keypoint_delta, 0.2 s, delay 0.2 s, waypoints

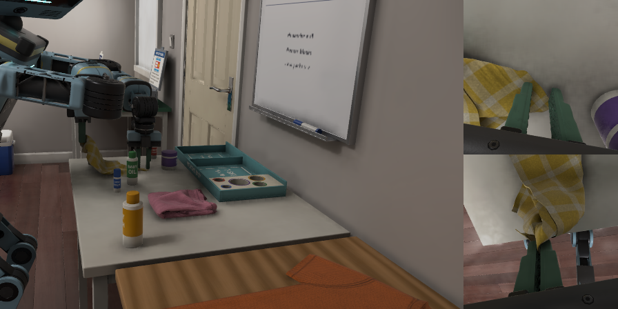R -468 352 1365, -7 99 13, 37 15 -92, 2. L -282 455 1435, -2 100 -2, 94 2 34, 21. Base. Camera 1248, 2 26 96, 100 -7 0

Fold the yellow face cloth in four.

R502500499499500498496499506 L495503498493499498507499504 B500500500
